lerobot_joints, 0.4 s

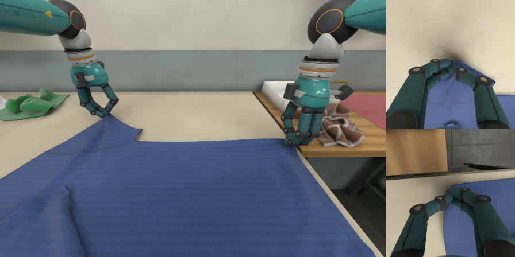R joints 73 52 -76 80 88 -79 -138, 491 -238 817, -12 1 -99, -99 0 12, 0, tips 0 -4 141, 12 6 144, -12 7 145. L joints 75 36 -64 40 -101 77 -72, 621 272 820, 5 -1 -100, 0 -100 1, 0, tips 0 5 141, 12 -8 145, -12 -6 144. Torso joints 486. Base. Head 0 35. Camera 196 0 1059, 81 0 -58, 0 -100 0
{"right_j1.pos": 72.9, "right_j2.pos": 52.0, "right_j3.pos": -76.0, "right_j4.pos": 79.7, "right_j5.pos": 88.2, "right_j6.pos": -79.1, "right_j7.pos": -138.1, "right_grip.pos": 0, "right_thumb_x.pos": 0.0, "right_thumb_y.pos": -3.9, "right_thumb_z.pos": 141.1, "right_index_x.pos": 11.5, "right_index_y.pos": 6.2, "right_index_z.pos": 144.3, "right_middle_x.pos": -11.5, "right_middle_y.pos": 7.4, "right_middle_z.pos": 144.6, "left_j1.pos": 74.7, "left_j2.pos": 36.2, "left_j3.pos": -63.8, "left_j4.pos": 40.2, "left_j5.pos": -101.2, "left_j6.pos": 77.0, "left_j7.pos": -72.2, "left_grip.pos": 0, "left_thumb_x.pos": 0.0, "left_thumb_y.pos": 4.8, "left_thumb_z.pos": 141.4, "left_index_x.pos": 11.5, "left_index_y.pos": -8.0, "left_index_z.pos": 144.5, "left_middle_x.pos": -11.5, "left_middle_y.pos": -6.4, "left_middle_z.pos": 143.8, "t1.pos": 485.7, "forward.pos": 0.0, "left.pos": 0.0, "turn_left.pos": 0.0, "pan.pos": -0.1, "tilt.pos": 35.5}

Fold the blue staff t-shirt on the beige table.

{"right_j1.pos": 73.9, "right_j2.pos": 48.4, "right_j3.pos": -75.6, "right_j4.pos": 72.4, "right_j5.pos": 88.6, "right_j6.pos": -79.8, "right_j7.pos": -142.0, "right_grip.pos": 0, "right_thumb_x.pos": 0.0, "right_thumb_y.pos": 13.2, "right_thumb_z.pos": 130.8, "right_index_x.pos": 11.5, "right_index_y.pos": -9.7, "right_index_z.pos": 136.0, "right_middle_x.pos": -11.5, "right_middle_y.pos": -9.7, "right_middle_z.pos": 136.0, "left_j1.pos": 74.2, "left_j2.pos": 37.2, "left_j3.pos": -63.8, "left_j4.pos": 42.3, "left_j5.pos": -103.2, "left_j6.pos": 71.8, "left_j7.pos": -70.9, "left_grip.pos": 0, "left_thumb_x.pos": 0.0, "left_thumb_y.pos": -13.1, "left_thumb_z.pos": 130.5, "left_index_x.pos": 11.5, "left_index_y.pos": 9.1, "left_index_z.pos": 136.2, "left_middle_x.pos": -11.5, "left_middle_y.pos": 8.8, "left_middle_z.pos": 136.2, "t1.pos": 485.7, "forward.pos": 0.0, "left.pos": 0.1, "turn_left.pos": 0.0, "pan.pos": -0.1, "tilt.pos": 35.5}
